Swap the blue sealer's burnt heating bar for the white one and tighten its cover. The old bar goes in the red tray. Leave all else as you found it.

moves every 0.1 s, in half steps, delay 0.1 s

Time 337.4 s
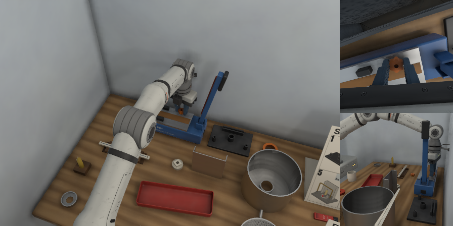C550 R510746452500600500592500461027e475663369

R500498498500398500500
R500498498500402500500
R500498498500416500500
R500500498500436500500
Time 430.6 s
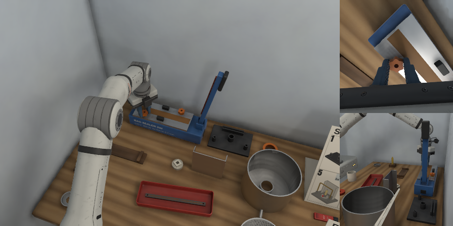C550 R472746450500600500593500536027e456649367

R500500498500608500500
R500500498500608500500
R500500498500608500500
R500500498500608500500
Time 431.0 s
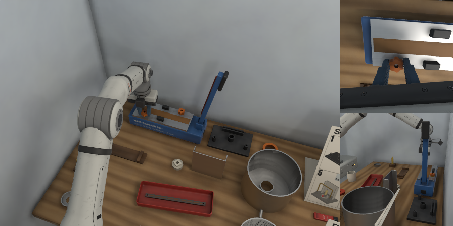C550 R472746450500600500592500461027e456649367

R500500498500608500500
R500500498500608500500
R500500498500608500500
R500500498500608500500
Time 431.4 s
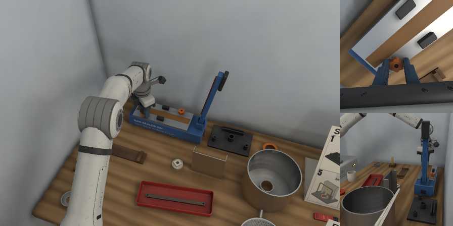C550 R472747450500600500538500408027e456649367

R500500498500608500500
R500500498500608500500
R500500498500608500500
R500500498500608500500
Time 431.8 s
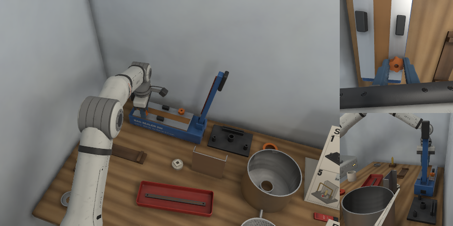C550 R472747450500600500462500407027e456649367

R500500498500608500500
R500500498500608500500
R500500498500604500500
R500500500500590500500
